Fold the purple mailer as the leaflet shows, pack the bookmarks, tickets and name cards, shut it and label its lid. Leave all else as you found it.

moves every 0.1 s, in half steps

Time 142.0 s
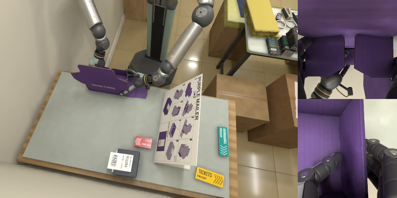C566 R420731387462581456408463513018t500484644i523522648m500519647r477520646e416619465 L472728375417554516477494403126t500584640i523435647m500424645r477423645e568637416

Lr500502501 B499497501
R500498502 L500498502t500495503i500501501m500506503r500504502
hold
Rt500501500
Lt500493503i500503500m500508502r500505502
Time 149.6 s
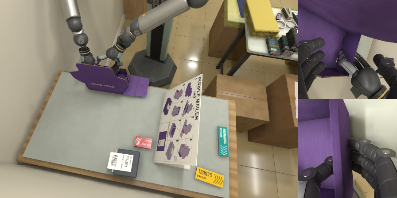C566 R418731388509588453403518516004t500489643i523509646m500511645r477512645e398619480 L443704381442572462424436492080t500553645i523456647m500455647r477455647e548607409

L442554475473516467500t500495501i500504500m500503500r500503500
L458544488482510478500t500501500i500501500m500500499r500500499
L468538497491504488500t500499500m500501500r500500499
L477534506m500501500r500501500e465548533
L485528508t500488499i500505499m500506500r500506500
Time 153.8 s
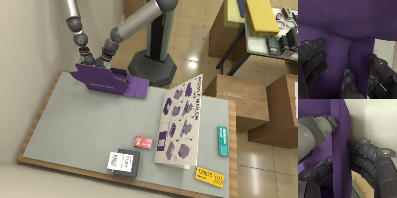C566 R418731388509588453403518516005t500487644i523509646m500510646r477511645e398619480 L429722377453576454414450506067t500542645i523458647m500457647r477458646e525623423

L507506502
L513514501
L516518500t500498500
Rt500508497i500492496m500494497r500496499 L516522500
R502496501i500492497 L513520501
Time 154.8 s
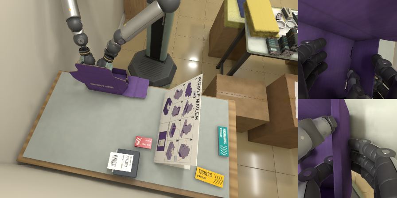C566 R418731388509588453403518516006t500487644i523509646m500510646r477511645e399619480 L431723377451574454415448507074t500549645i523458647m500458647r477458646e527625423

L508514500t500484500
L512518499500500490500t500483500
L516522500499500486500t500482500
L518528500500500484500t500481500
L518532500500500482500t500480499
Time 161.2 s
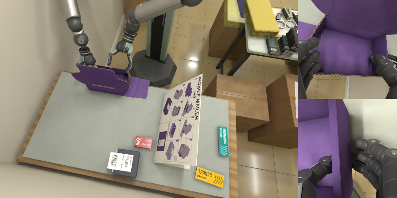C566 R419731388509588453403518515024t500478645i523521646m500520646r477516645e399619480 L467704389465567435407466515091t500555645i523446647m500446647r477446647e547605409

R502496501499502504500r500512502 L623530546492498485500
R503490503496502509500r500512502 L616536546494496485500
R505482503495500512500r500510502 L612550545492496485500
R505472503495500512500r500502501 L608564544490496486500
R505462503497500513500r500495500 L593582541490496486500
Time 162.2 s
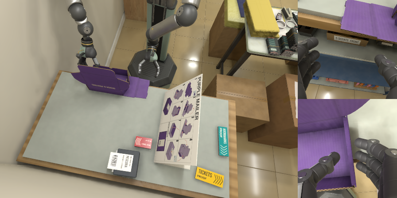C566 R421711388491588453404505528022t500479645i523520646m500519647r477521647e396607479 L507741398487542410401492511093t500556645i523446647m500445647r477445646e550642421

R525470492510560467500t500505500m500495500 L497528470484494500500
R528478487512564466500i500496500m500496500r500495500
R531486484512566466500t500503499i500499500m500499500r500499500
R535494481510566465500t500501500r500499500
R538500478510566465500t500501500i500498500m500499500r500498500
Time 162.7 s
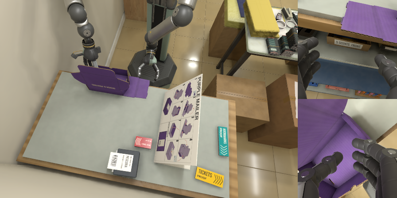C566 R428708383496594466444526578015t500483645i523516646m500516647r477516647e403610473 L506743395488538408401492509093t500556645i523446647m500445647r477445646e547645425

R539506476512566464500t500504499m500497499r500497499
R534510477512568464500t500500501i500500501m500499500r500499500
R524514482510566465500i500499500
R514536490506544476500t500499500
R504562499502518491500i500499500
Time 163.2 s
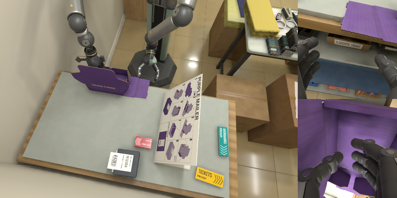C566 R435715378508596473498527596013t500484645i523515646m500515646r477515647e414619467 L506743395488538408401492509093t500556645i523446647m500445647r477445646e547645425

R500576502
R500578502r500499500
R500564502
R501548504
R501532504
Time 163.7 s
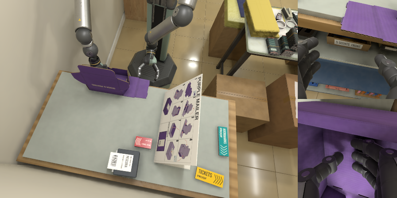C566 R435732378507596473498527596012t500484644i523513645m500514646r477514647e423628465 L506743395488538408401492509093t500556645i523446647m500445647r477445646e547645425

R501522504
R501520504i500503502
hold
Ri500506504r500502501 L499502496
Ri500508504m500504503r500503501
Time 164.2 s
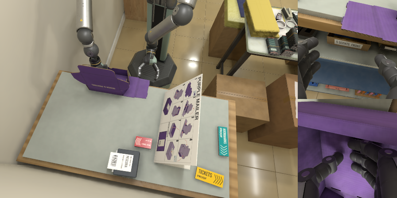C566 R435733379506596473498527596010t500484644i523510644m500512645r477512646e426629464 L506743396488538408401492509093t500556645i523446647m500445647r477445646e546645425

Ri500509504m500505503
R500516500500500498500i500510505
Ri500510505m500506503r500504501 L500500498
Ri500511506m500506504r500504502 L497502497
Ri500512506m500507504
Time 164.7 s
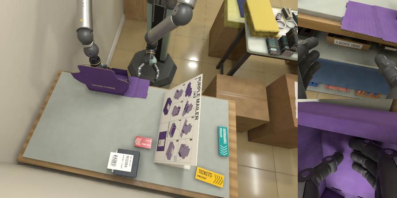C566 R435732378506596473499527596011t500484644i523511645m500513646r477514646e426629464 L506743395488538408401492509093t500556645i523446647m500445647r477445646e546645425

Ri500512506 L498500499
Ri500513505
Ri500513505m500507503
L499500496
Ri500514505 L497500480
L494500467
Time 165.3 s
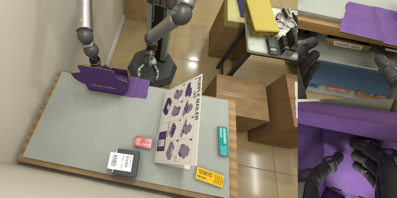C566 R435732378506596473499527596012t500484644i523512646m500514646r477515647e426629464 L506743393488537408401492509093t500556645i523446647m500445647r477445646e545645425

Ri500515505r500501500 L492502461
Rm500507503 L493502465
Ri500515505 L497500478
Ri500516506 L500496492t500497500i500501500m500501500r500502500
Rr500499500 L501480498501502498500t500498500i500499500m500500499r500501500
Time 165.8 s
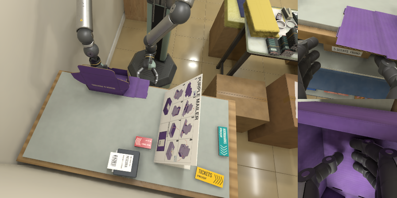C566 R435732378506596473499527596012t500484644i523513646m500514646r477516647e426629464 L504743387488538408401492509092t500555645i523446647m500446647r477446646e542642424

Ri500517506 L501464496503504495500t500494500i500501500m500502500r500503500
Rm500507503 L498458492505506495500t500499500m500501500
Ri500517506 L494458491505506495500t500497500i500504500m500504500r500505500
L490462492505504495500t500498500m500505500r500505500
Ri500518506 L482464494505506497500t500496500i500506500m500505500r500505500
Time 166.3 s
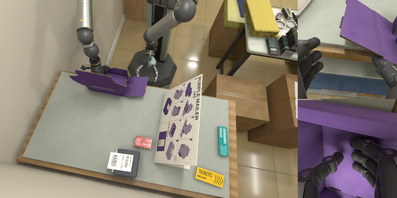C566 R435732378506596473499527596012t500484644i523513646m500514646r477515647e426629464 L504733385486543411401498514082t500550645i523449647m500450646r477451646e546633418

L477464491509512502500t500499500m500505500r500505500
Ri500519506 L473468490512514507500t500499499i500504499m500505500r500505500e482426476
L473478492512514507500i500504499m500505500r500505500e520442472
Rm500509504 L471480493510512508500t500503500i500505500m500505500e559466473
Ri500520505 L473478490510510508500t500503500i500505500e575484477
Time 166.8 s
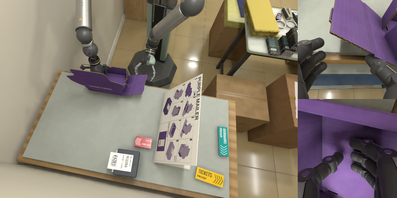C566 R435731378507596473498528596011t500484644i523512646m500513646r477512645e425628464 L499728384476550417403495525066t500540645i523455646m500456646r477457646e550620412

Ri500521505m500510504r500504502 L468474487511512510500t500503500m500503500r500502500e562488485
Rm500511504 L457474486512516514500t500507500e538478488
Ri500522505m500512505r500506503 L447474486515518513500t500510500e524472490
Ri500523505r500508504 L442478490517518510500t500514501e523480492
Rm500515506r500510505 L444476491517512512500t500518501e538492495
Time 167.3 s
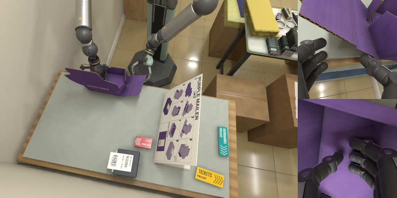C566 R435729377508596472499528596007t500484644i523512646m500509644r477507642e425628464 L491724383461559430409484538052t500528643i523458646m500459646r477459646e561616408

Ri500524505m500517506r500512506 L452460491520500514500t500523502e559502498
Rm500518507r500514507 L457446492522490513500t500528502e566506500
Ri500525505m500520507 L454442491523486511500t500532502
Rm500523508r500518509 L447446494521488509500t500535501
Rm500525509r500521511 L437450497516490508500t500539501
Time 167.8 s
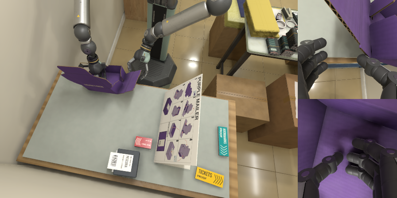C566 R434727377508595471499529596005t500484644i523518647m500506643r477502638e423627464 L487714383463569438407474526048t500525641i523458646m500459646r477459646e575617408

R495508495502500500500t500499501m500528509r500525512 L499516494496502499500t500544500
R497514495502500500500m500530509r500528514 L510532491t500548499
Ri500501500m500526505r500531511 Lt500540496
Ri500486497r500528508
Ri500481496m500517503r500528508 Lt500527495
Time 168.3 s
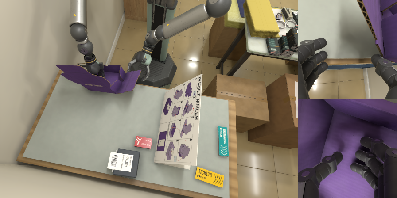C566 R432724375510595471499529596021t500483645i523527650m500522649r477512645e421625465 L489718382463568437407477529074t500551645i523458646m500459646r477459646e575617408

Rm500514502 Lt500523495
Ri500492498m500511502r500528508 Lt500519496
Ri500496499m500510501 Lt500517497
Rm500508501r500529508 Lt500515497
Rm500506501 L482492502501500504500t500513498
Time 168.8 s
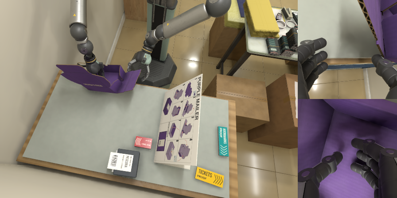C566 R432724375510595471499529596023t500483645i523515647m500523649r477511645e421625465 L489718382463568436407477529074t500551645i523458646m500459646r477459646e575617408

R509530510m500504501 Lt500512498
Rm500502500r500530507 Lt500511499
Rm500501500 Lt500510499
Rm500499500r500531508 Lt500509499
Rm500498500r500532508 Lt500509499
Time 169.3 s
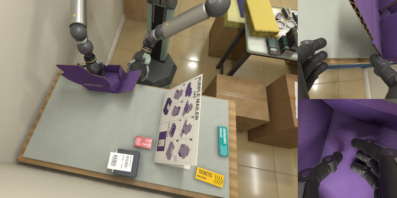C566 R432724376510595471499529596022t500483645i523515647m500522649r477511645e421625465 L489718382463568437407477529070t500546644i523458646m500459646r477459646e575617408

Rm500497499r500533508 Lt500508500
Rm500495499 Lt500508500
Rm500495499r500534508 Lt500508500
Rm500495499r500535508 Lt500509500
Rr500535507 Lt500509500
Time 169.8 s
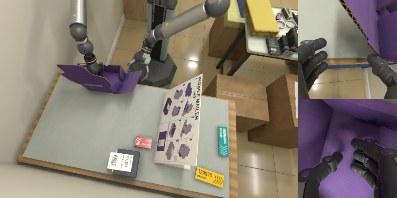C566 R432725375510595471500530596016t500483645i523515647m500517647r477511645e421625465 L488718382463568437407477529066t500543645i523458646m500459646r477459646e575617408

Rr500536507 Lt500509500
hold
Rr500537507 Lt500509500
hold
Rr500537507
hold
Rr500538507
Lt500510499
hold
Rr500539506
hold
L500500500500500500500t500511499
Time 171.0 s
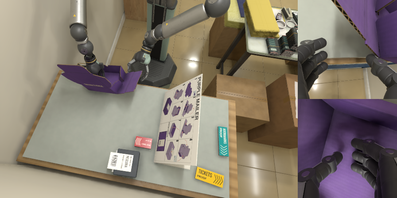C566 R433725375510595470500530595015t500483645i523515647m500515647r477512645e421625465 L488718382463568437407477529065t500541645i523458646m500459646r477459646e575617408

Rr500539506 Lt500512500
hold
Lt500510500
hold
Lt500509500
R508522515 Lt500511499i500498500m500498500r500498500
R513510526503500505500 Lt500514499i500496500m500496500r500496500
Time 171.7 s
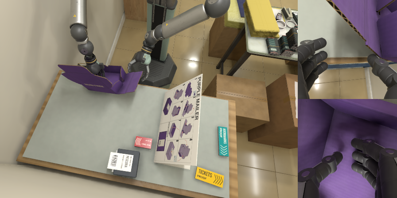C566 R433725375510595471500530596015t500483645i523515647m500515647r477514645e421625465 L489719382464569437407479530068t500543645i523458646m500458647r477458646e575617408

R515494537504500507500
R520468538504498507500 L491498504499496504500t500514499
R518448533r500528503 L490508509495494505500t500514499
R515436521504506501500r500514501 L498526517491490504500
R514434513505518495500r500487500 L506540525488488501500t500498500
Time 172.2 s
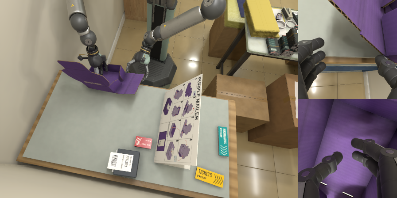C566 R437713382506596474503526597015t500483645i523515647m500515647r477548651e411621469 L488722384466565432406477526084t500557644i523455646m500455646r477455646e572620409

R518454508507536486500r500473498 L507544529487486499500t500492501
R522476507510552481500t500491500i500509500m500509500r500483497 L505546530487484497500t500491501
R529488507513558476500t500487500i500513500m500513500r500493496 L503546528487486497500t500493501
R531488507513560476500t500485500i500515500m500515500r500504497 L502544524489490499500
R533492508513560476500t500486500i500514500m500514500r500508498 L500538516492494500500
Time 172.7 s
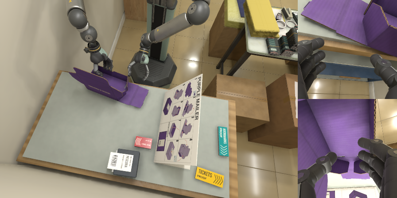C566 R444707383513597478553512584039t500471646i523528647m500528647r477529647e412621468 L489734390475557422403481517075t500548645i523455646m500455646r477455646e561632414

R539496507511562477500t500487500i500513500m500513500r500511499 L501534512496496501500
R542500504512566474500t500487499i500512499m500512499r500512499 L501528506
R549506500514572472500t500487499i500512499m500512499r500512499 L503522503
R556516492514574472500t500487500i500512500m500512500r500512500 L500510502
R566524484515578469500t500490500
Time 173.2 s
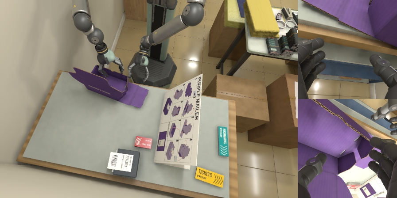C566 R457710382523595478593485532075t500454645i523546647m500546647r477546647e418629468 L489740391476556421403481516075t500547645i523455646m500455646r477455646e556637417

R572532476515578469500t500494500m500505500
R572534474514572472500
R546522485508544484500
R516506498501516494500
hold
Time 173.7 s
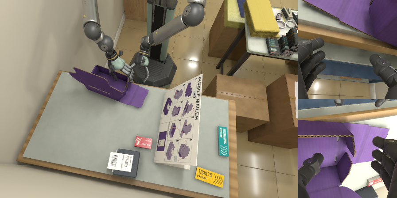C566 R470716377528592474594469489081t500450645i523549647m500549647r477549647e428636466 L489740391476556421403481516075t500547645i523455646m500455646r477455646e556637417

hold
hold
R500498502
L502500501
L503500503
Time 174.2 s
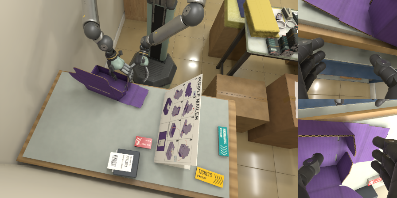C566 R469716377528592474594468489082t500450645i523549647m500549647r477549647e428636467 L489740391476556421403481516075t500547645i523455646m500455646r477455646e556637417

hold
hold
hold
R474472488500512500500t500505500i500497500m500497500r500497500 L514498507497498497500t500504500i500496500m500495500r500496500
R446448474500526498500t500509500i500494500m500493500r500493500 L528498512497496495500t500507500i500492500m500492500r500492500
R434452475500528500500t500512500i500490500m500490500r500490500 L532500515
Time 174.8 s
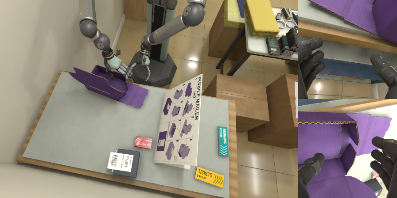C566 R463710374526592471593468481076t500453645i523546647m500547647r477546647e426634466 L492740392478555420403483515081t500550645i523452646m500451647r477452647e557637417

R432472490499524504500i500489500m500489500r500489500 L531500515499496496500
R423486507497516511500t500507500i500488500m500488500r500488500 L532500515497496495500
R415496523498510517500t500507500i500488500m500488500r500488500 L533500517497496495500
R409500539498506519500t500509500i500488500m500488500r500488500 L531498515
R405502550497506521500t500511500i500489500m500489500r500489500 L530500513497498497500
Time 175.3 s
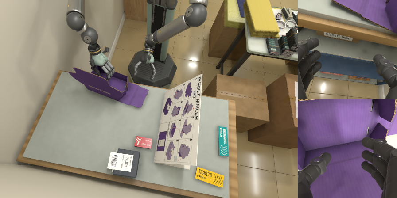C566 R441707376511594467592478468047t500465645i523530647m500530647r477530647e414633473 L501740396482555418402487513089t500554645i523447646m500448647r477448646e560637417

R411506555497506521500t500511500i500494500m500495500r500494500 L518500508497498497500
R422506552497506519500t500506500i500496500m500495500r500496500
R440506542497506519500m500499500r500499500 L502498501
R459512527498506519500t500504499i500496499m500496499r500496499
R479532507499504513500t500502500i500499500m500499500r500499500
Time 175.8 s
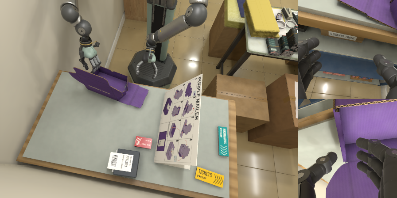C566 R422709388493593464593493464032t500474645i523523647m500523647r477523647e403635484 L503740397484554417401489512089t500554645i523447646m500448647r477447646e560637417

R491552496t500503499i500498499m500498499r500498499
R499556494500500502500t500501500i500501500m500501500r500501500
R500548498
R503540503m500501500
R503532503t500501500i500499500m500499500r500499500
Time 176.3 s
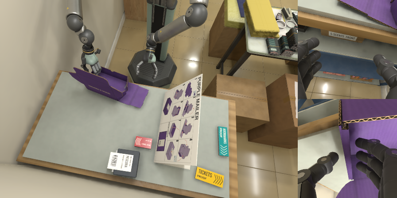C566 R420723387489593464593497463029t500476645i523522646m500522646r477522646e406640484 L503740397484554417401489512089t500554645i523447646m500448647r477447646e560637417

R503516503t500505500i500495500m500496500r500496500
R500502502
Rt500505500i500495500m500496500r500496500
Rt500505500i500495500m500496500r500496500
Rt500505500i500495500m500496500r500496500
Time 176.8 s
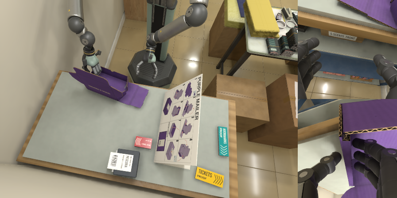C566 R420725387489593464593497463020t500481645i523517646m500518646r477518646e407640484 L503740397484554417401489512089t500554645i523447646m500448647r477447646e560637417

Rt500505500i500495500m500496500r500496500
Rt500505500i500495500m500496500r500496500
Rt500505500i500495500m500496500r500496500
Rt500505500i500495500m500496500r500496500
Rt500499500i500500499m500496500r500496500
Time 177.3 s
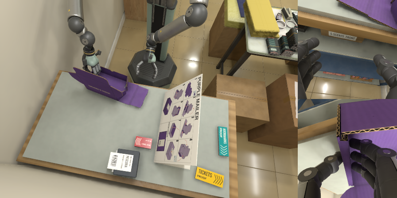C566 R420725387489593464593497463008t500487645i523511647m500512646r477512647e407640484 L503740397484554417401489512089t500554645i523447646m500448647r477447646e560637417

Rt500499500i500500499m500496500r500501500
Rt500505498i500496498m500499499r500498499
Rt500512495i500493498m500498498r500496498
Rt500517493i500491497m500495497r500493497
Rm500494497r500492497
Ri500491497
hold
Rm500494498
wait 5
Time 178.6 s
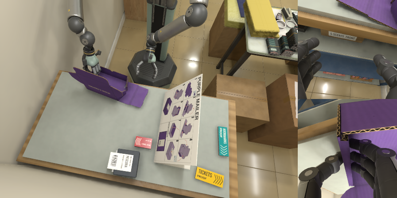C566 R420725387489593464593497463005t500488645i523510647m500511646r477511646e407640484 L503740397484554417401489512089t500554645i523447646m500448647r477447646e560637417

R503496505
hold
hold
hold
R499496502500492500500
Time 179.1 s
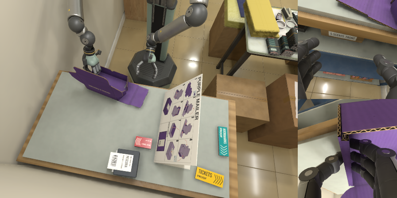C566 R420725388489593464593497464005t500488645i523510647m500511646r477511646e407640485 L503740397484554417401489512089t500554645i523447646m500448647r477447646e560637417

R497496503500484500500
R497498503500482500500
R496498501500480500500i500489496r500494498
R498496500498480500500
R499496502498482500500
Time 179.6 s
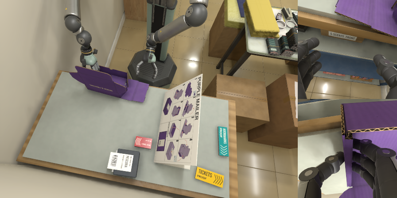C566 R419725387496593463598496480005t500488645i523511647m500511646r477510646e404639486 L503740397484554417401489512089t500554645i523447646m500448647r477447646e560637417

R501498504500488502500
R500498502
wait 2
Rt500511496i500492497m500496499r500495498
Rt500504498i500497499m500499499r500498499
Rt500499500i500501500m500501500r500501500
hold
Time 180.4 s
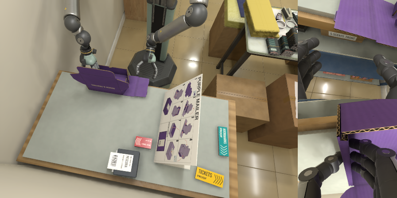C566 R419725387497593463599497484008t500487645i523511647m500512646r477512647e404638486 L503740397484554417401489512089t500554645i523447646m500448647r477447646e560637417

Ri500501500m500501500r500501500
Rt500499500i500501500m500501500r500501500
Rt500497500i500503500m500503500r500503500
Rt500493499i500509499m500507500r500506500
Rt500490499i500511499m500510500r500509500
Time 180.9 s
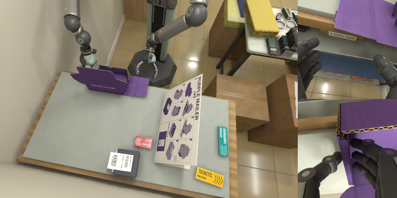C566 R419725387497593463599497484016t500483645i523516647m500516646r477516647e404638486 L503740397484554417401489512089t500554645i523447646m500448647r477447646e560637417

Rr500508500
Rt500494500i500505500
hold
R502494501
R503472503
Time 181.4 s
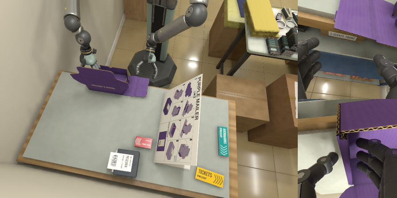C566 R419724388497593463599497484030t500476645i523523646m500523646r477523647e404638486 L503740397484554417401489512089t500554645i523447646m500448647r477447646e560637417

R502446508500500498500e484476500
R505428511499498496500
R515424513502496493500t500498500i500502500m500502500r500502500
R554444501506494484500t500494500i500506500m500506500r500506500
R597470484508492475500t500491500i500509500m500509500r500509500
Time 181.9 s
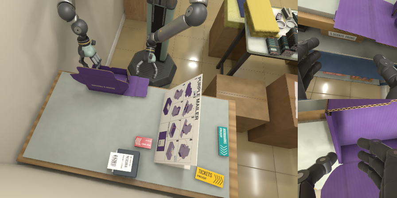C566 R427708388507593465598488487036t500473645i523526646m500526646r477526647e400632486 L503740397484554417401489512089t500554645i523447646m500448647r477447646e560637417

R633488473512490472500t500489500i500511500m500511500r500511500
R649492468512492472500t500488500i500512500m500511500r500511500
R637498470508492475500t500488500i500512500m500512500r500512500
R614508478505494480500t500487500i500512500m500512500r500512500
R587532485503496489500t500488500i500511500m500512500r500512500
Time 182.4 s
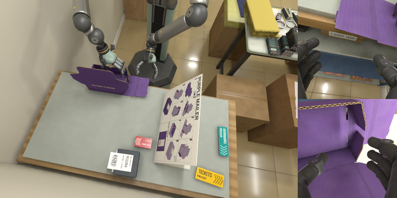C566 R462709380529592474594467491069t500457645i523543647m500543646r477543647e418634471 L503740397484554417401488512089t500554645i523447646m500448647r477447646e560637417

R563554489t500491500i500508500
R533540494
R510512500
hold
hold
